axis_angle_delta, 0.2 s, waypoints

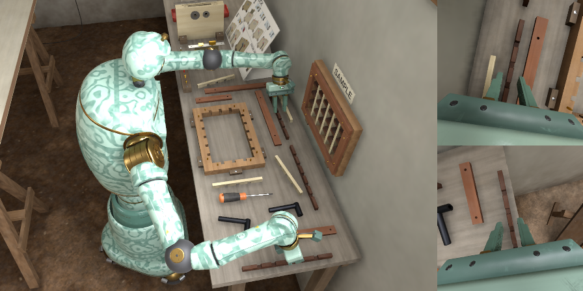R 516 -538 74, 35 -1 -94, -1 -100 0, 30. L 664 124 51, 0 -38 -93, -100 -1 1, 31. Base. Camera 178 -981 1196, 12 63 -76, 98 -18 1

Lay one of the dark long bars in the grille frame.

right position: 0.0 0.1 -2.4; rotation: -0.66 -0.74 -0.14 0.3
left position: 0.0 0.0 -0.1
base: 0.0 0.0 0.0
